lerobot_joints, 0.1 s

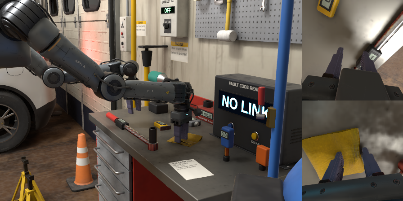R joints 43 7 3 43 -37 -86 -76, 639 -283 24, 0 0 -100, -96 -28 0, 42. L joints 38 -11 -15 60 -25 -95 -37, 615 34 88, 10 2 -99, -98 -16 -10, 42. Torso joints 548. Base. Camera -269 -1281 493, 58 78 -22, 80 -60 0
{"right_j1.pos": 43.3, "right_j2.pos": 6.6, "right_j3.pos": 3.1, "right_j4.pos": 42.7, "right_j5.pos": -37.2, "right_j6.pos": -85.5, "right_j7.pos": -75.9, "right_grip.pos": 45, "left_j1.pos": 38.2, "left_j2.pos": -10.9, "left_j3.pos": -14.9, "left_j4.pos": 59.8, "left_j5.pos": -25.0, "left_j6.pos": -94.6, "left_j7.pos": -37.5, "left_grip.pos": 45, "t1.pos": 548.3, "forward.pos": 0.0, "left.pos": 0.0, "turn_left.pos": 0.0}

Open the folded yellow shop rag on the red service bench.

{"right_j1.pos": 43.1, "right_j2.pos": 6.1, "right_j3.pos": 4.9, "right_j4.pos": 45.2, "right_j5.pos": -38.8, "right_j6.pos": -88.2, "right_j7.pos": -75.2, "right_grip.pos": 45, "left_j1.pos": 38.2, "left_j2.pos": -10.9, "left_j3.pos": -14.9, "left_j4.pos": 59.8, "left_j5.pos": -25.0, "left_j6.pos": -94.6, "left_j7.pos": -37.5, "left_grip.pos": 45, "t1.pos": 548.3, "forward.pos": -0.1, "left.pos": -0.1, "turn_left.pos": 0.0}
